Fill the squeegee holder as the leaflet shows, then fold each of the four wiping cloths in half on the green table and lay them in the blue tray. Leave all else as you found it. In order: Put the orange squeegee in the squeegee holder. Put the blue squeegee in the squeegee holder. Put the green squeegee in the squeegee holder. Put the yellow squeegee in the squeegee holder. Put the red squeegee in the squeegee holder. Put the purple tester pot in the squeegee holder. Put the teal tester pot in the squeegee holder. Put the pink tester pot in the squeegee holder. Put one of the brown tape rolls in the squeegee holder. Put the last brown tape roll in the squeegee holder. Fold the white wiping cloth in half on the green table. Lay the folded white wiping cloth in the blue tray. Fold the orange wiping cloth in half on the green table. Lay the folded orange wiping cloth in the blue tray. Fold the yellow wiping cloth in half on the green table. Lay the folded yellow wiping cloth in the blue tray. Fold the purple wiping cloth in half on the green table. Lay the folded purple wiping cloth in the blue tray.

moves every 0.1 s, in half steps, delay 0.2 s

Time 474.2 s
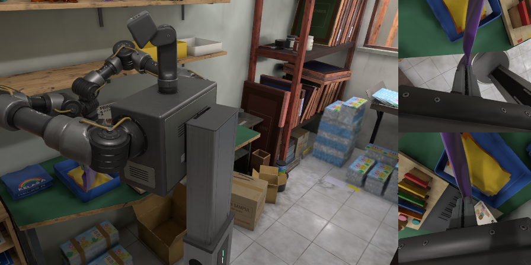C527 R385672545499598517400501491002e424573569 L390672497499598518600500509003e356580441

R455504511510474503500 L496508523510474503500
R455504511510474503500 L496508523508474503500e506502521
R455504511508476503500 L495508526508476503500e510500526
R455504511508476503500 L493508526508476503500
R451504511509476505500 L489508528509476505500
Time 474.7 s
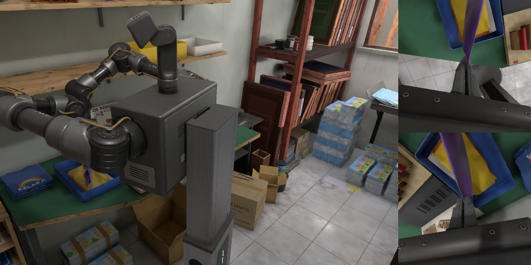C527 R374673548493597523405500469002e421574563 L389674502493597523595500531003e357583445

R445506508511476506500 L482508526510476505500
R440506506512476508500 L475508525511476506500
R440506506512476508500e486522475 L473510524511478506500
R442506505512478508500e487532484 L473510525512478508500
R445506507513478510500e487540490 L474510527512478508500
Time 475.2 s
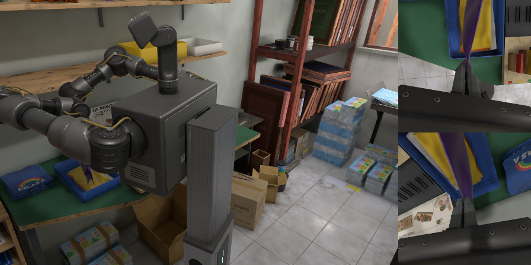C527 R361675551484595528413500450002e418577557 L385677509484595528586500550003e359585450

R442506505511478511500e490538491 L475510529512478508500
R442508505511478511500e491534488 L472512528510478509500
R443514503510482509500e489542483 L466518522508482510500
R447522501507486508500e488550481 L463526515507488508500
R455532500e489556478 L464536508503494503500
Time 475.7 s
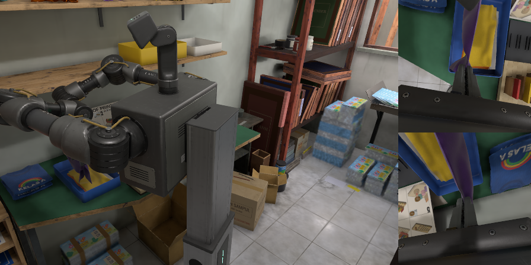C527 R347676552472590533424500434002e415585553 L379679516472590533575500566003e360588455

R464540501500498500500e491560476 L470544501499498498500
R478544498497500497500e492562475 L480546497496500495500e494526490
R488544496493500494500e498558477 L489546494493500494500e493532492
R495538498493500494500 L496538495493500494500
R497532499494500496500 L498534494493500494500
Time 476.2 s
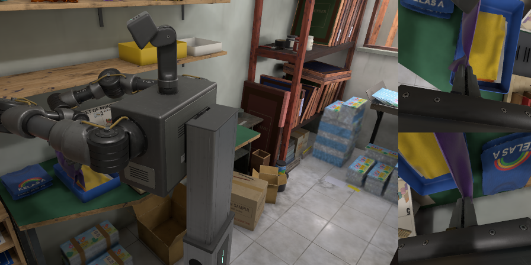C527 R337684552469589532428500430002e413599547 L371688518469589533571499570003e359596454

R497524499497500497500 L499524496494502496500
R497516497497498497500 L499516496497500497500
L501508497
R500502500 L501504497499500498500
hold
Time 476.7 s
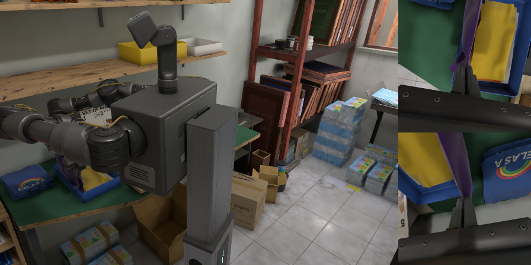C527 R336692552472592528429500430002e412608542 L370696518472592528572500570003e359601454

hold
hold
hold
hold
hold
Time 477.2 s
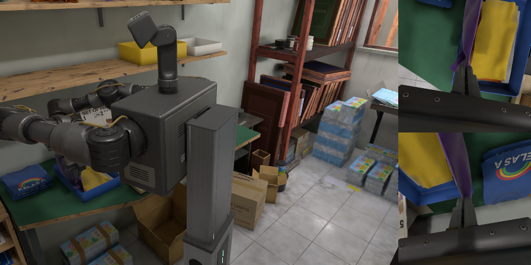C527 R336692552472592528429500430002e412608541 L370696517473592528572500570003e359602453

hold
hold
hold
hold
hold
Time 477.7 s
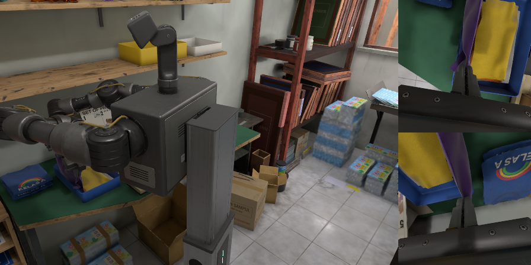C527 R336692552473592528429500430002e412608541 L370696517473592528572500570003e359602453

hold
hold
hold
hold
hold
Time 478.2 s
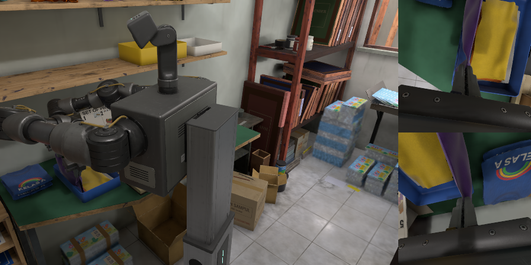C527 R336692552473592528429500430002e412608541 L370696517473592528572500570003e359602453

hold
hold
hold
hold
hold
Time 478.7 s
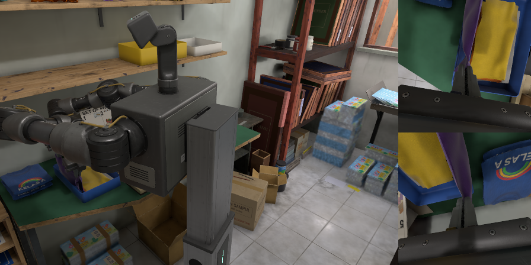C527 R336692552473592528429500430002e412608541 L370696517473592528572500570003e359602453

R500504500 L500500500
R501510502497500499500 L501502502497500499500
R501518502496500495500 L503506501494500496500
R503522503496500495500 L505508502494500496500
R507522506496500495500 L509508507496500495500
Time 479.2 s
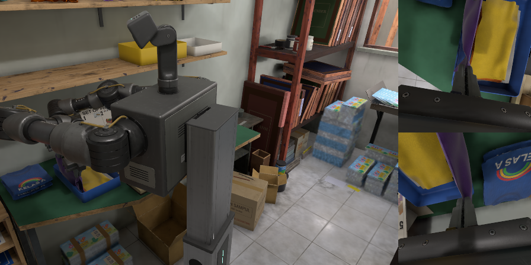C527 R336693552473593527429500430002e412609541 L370697518474593527572500570003e359602454

R512518515496500495500 L514506514496500495500
R519514521494500496500 L521504520496500495500
R523510525 L525504525496500495500
R524506529497500497500 L525504527497500497500
R524506527 L525506527497500497500
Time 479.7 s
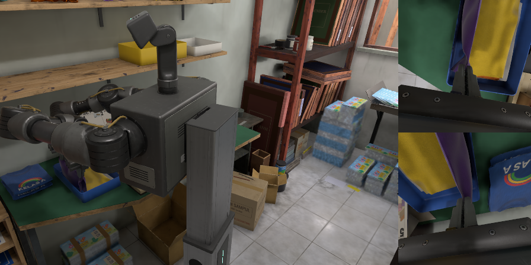C527 R339698555477595523429500430002e412613540 L373698520478595523572500570003e361603458

R525508525497500497500 L525506525
R525508525 L524506523497500499500
R524510527497500499500 L525510525497500499500
R523512525497500497500 L524512523497500497500
R522514524 L523514521
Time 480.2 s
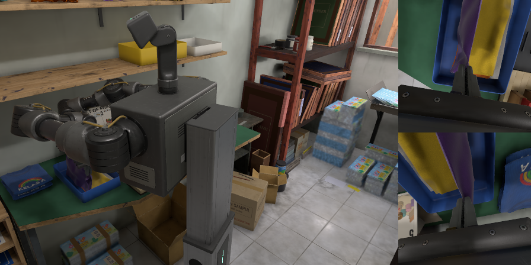C527 R345700561479595521429500430002e415610554 L379700527479596521572500570003e366605465

R518514519499500496500 L520512518499500496500
R514512514499500496500 L516512513
R510510509 L512508508497500499500
R507506506 L506504504497500499500
L503502503
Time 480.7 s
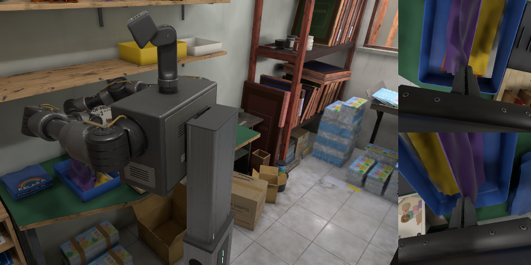C527 R350703566482596519428500430002e417611561 L384703531482596519572500570003e370608471

hold
hold
L499498498
hold
hold
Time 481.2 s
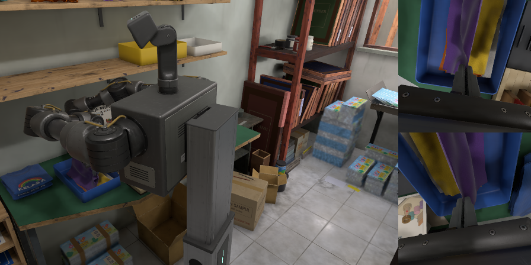C527 R350704567482597519428500430002e418611562 L384704532482597518572500570003e371608472

hold
L499498498
hold
hold
L502500499
hold
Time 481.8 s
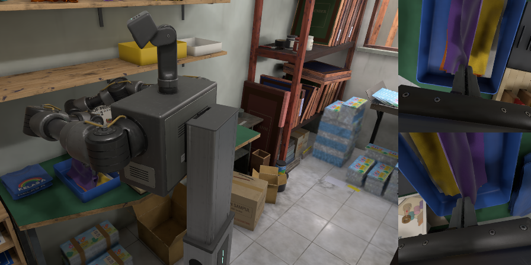C527 R350704566482597519428500430002e418611562 L384704532482597518572500570003e371608472

R501502504 L503502501
R504504505498500501500 L506504504
R507510508497500499500 L509510507
R511516511 L511514511499500498500
R513520516499500498500 L514520514497500497500
R515524518497500497500 L517524517497500497500
R516526519 L520526518497500497500
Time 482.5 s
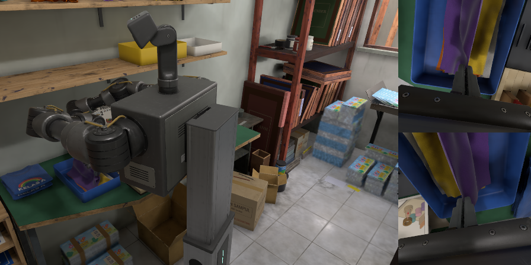C527 R352706568483597518428500430002e419612563 L386706533483597518572500570003e372610473

R519528521496500495500 L519526521496500495500
R518528519496498495500 L518526519496498495500
R515528518496498495500 L520528518496500495500
R515524518497500497500 L517526515497500497500
R515522516497500497500 L517522515497500497500
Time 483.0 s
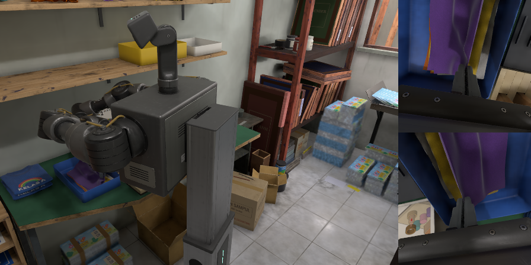C527 R356713573486598514429500430002e420616566 L390713538486598514571500570003e378615479

R512518515497500497500 L513518512497500497500
R511516513 L513514510
R508512510 L509512507499500498500
R507508506499500498500 L509508505
R503504503 L504504505
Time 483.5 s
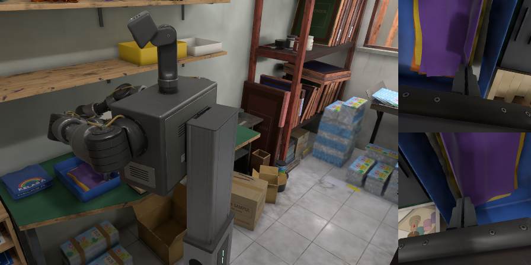C527 R360718576488599512429500430002e422620567 L394718541489599512572500570003e384619483

L503502501
R501502502
hold
hold
hold
